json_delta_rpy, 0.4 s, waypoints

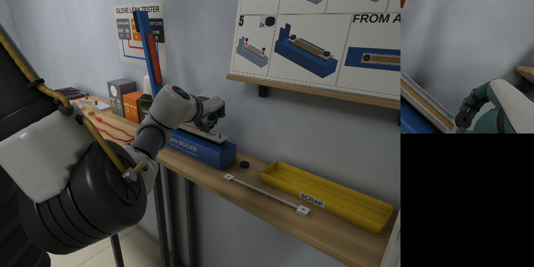R 469 -436 132, 47 -20 -86, 77 -39 51, 19, tips 14 30 124, 24 65 126, 6 63 124, -10 43 56, -22 42 51. Base. Camera -237 -478 424, 91 9 -41, 8 -100 -3

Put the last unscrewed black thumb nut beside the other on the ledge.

{"arm": {"position": {"x": -40.5, "y": -75.7, "z": -43.9}, "rotation": {"roll": 4.8, "pitch": 12.3, "yaw": -10.1}, "grip": 0.05, "thumb": {"thumb_x": 2.5, "thumb_y": 14.9, "thumb_z": -4.4}, "index": {"index_x": -1.0, "index_y": -11.0, "index_z": -3.0}, "middle": {"middle_x": 1.0, "middle_y": -3.0, "middle_z": -1.0}, "ring": {"ring_x": -0.1, "ring_y": 0.3, "ring_z": -0.2}, "little": {"little_x": 0.4, "little_y": 0.0, "little_z": 0.1}}, "base": {"forward": 0.0, "left": -0.2, "turn_left": 0.0}}
